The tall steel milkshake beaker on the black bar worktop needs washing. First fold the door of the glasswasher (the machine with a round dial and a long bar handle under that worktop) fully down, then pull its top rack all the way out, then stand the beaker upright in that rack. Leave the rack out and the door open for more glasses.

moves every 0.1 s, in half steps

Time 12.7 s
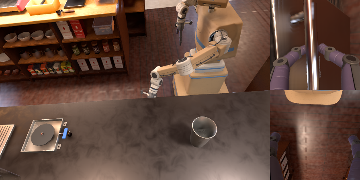C553 R566713533500600500501500400126t500426646i500574647e568640586 L493776408462571441500564577009t500512644i500486646e559691433

Lt500475485i500541472
Lt500479487
Lt500479488i500536475
L501488517t500481489i500533476
L501492531499504504500t500481490i500532478
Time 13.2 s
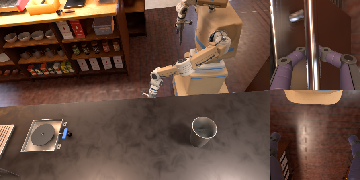C553 R566713533500600500501500400126t500426646i500574647e568640587 L493777407463571440500564577000t500504641i500494643e559691433

L502496551497506506500t500483490i500531479
L502502578498508509500t500486493i500529482
L502510605496512510500t500491495i500527485
L501516620495514512500t500498499i500527487
L503522622494514513500t500503501i500521491
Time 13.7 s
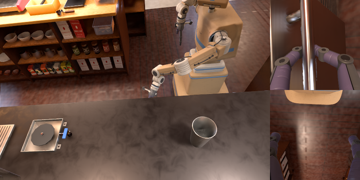C553 R566713533500600500501500400126t500426646i500574647e568640587 L494780422454566441501567574000t500502642i500488647e556694438

L502526605494512513500t500503501i500511495
L503528595494510513500t500503501i500505498
L503530589495510512500t500503501i500504498
L504528579493510510500i500505498
L503524565495510509500t500505502i500505498
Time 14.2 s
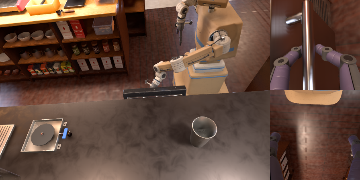C553 R566713533500600500501500400126t500426646i500574647e568640586 L494788442443558442500571570009t500508644i500482649e554705453

L502518551t500504502i500509497
L503506532499504504500i500511497
Li500514496
Li500515495
Li500516494
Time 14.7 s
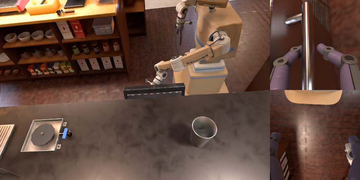C553 R566713533500600500501500400126t500426646i500574647e568640586 L494791447440555442500572570014t500512646i500481649e554708458

L502492515t500509500i500508494
L505480527503502500500t500519501i500496495
L503464541507502501500t500517500i500494494
L493438556513502501500t500511500i500496494
L482426562520500499500
